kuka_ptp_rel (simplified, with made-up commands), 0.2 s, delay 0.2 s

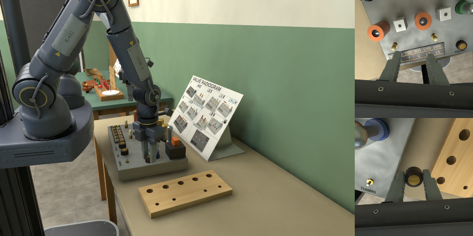R joints 1 37 -7 122 -41 24 -2, 375 -230 99, 0 0 -100, 55 -83 0, 29. L joints -12 24 14 123 -33 47 39, 341 100 222, 0 0 -100, -21 -98 0, 41. Torso joints 585. Base. Camera 292 -1012 538, 21 91 -35, 97 -22 1

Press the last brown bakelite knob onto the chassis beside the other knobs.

R: PTP_REL {A1 -6.73, A2 3.75, A3 -3.84, A4 2.95, A5 -4.93, A6 -5.21, A7 4.36}
R: GRIP(20.0)
L: PTP_REL {A1 0.02, A2 0.08, A3 -0.01, A4 -0.09, A5 0.00, A6 0.03, A7 -0.04}
